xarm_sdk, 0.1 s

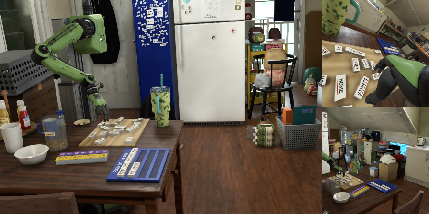R 278 -434 85, -2 -3 -100, 79 -61 0, 77, tips 15 1 124, 24 93 125, 6 93 125, -10 40 66. Base. Camera 1112 -2078 653, -27 92 -28, 96 27 -7
arm.set_servo_cartesian([278.4, -434.1, 85.2, -179.9, 2.2, 52.4])
arm.set_gripper_position(684)
arm.move_thumb(14.5, 0.8, 124.1)
arm.move_index(23.8, 93.0, 125.1)
arm.move_middle(6.5, 93.0, 125.3)
arm.move_ring(-10.1, 40.4, 65.8)
base.move(0.0, 0.0, 0.0)

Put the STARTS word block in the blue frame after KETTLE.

arm.set_servo_cartesian([274.5, -430.7, 69.0, -178.9, 0.5, 54.6])
arm.set_gripper_position(681)
arm.move_thumb(14.6, 0.9, 124.2)
arm.move_index(23.8, 93.2, 125.1)
arm.move_middle(6.5, 93.2, 125.3)
arm.move_ring(-10.1, 40.4, 65.9)
